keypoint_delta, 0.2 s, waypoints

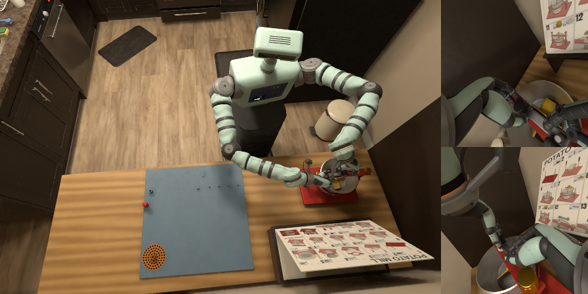R 475 990 334, 69 40 60, 65 0 -76, 0, tips 13 31 105, 13 48 105, 5 37 62. L 539 981 341, 0 100 0, -98 0 22, 33, tips 13 -17 104, 18 -62 106, 3 -62 105. Base. Camera 1207, -1 90 43, 100 1 0

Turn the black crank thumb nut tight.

R500500500t500500499i500500500m500500500 L500501499507499500492500502t500496500i499505499m500504500 B500500500
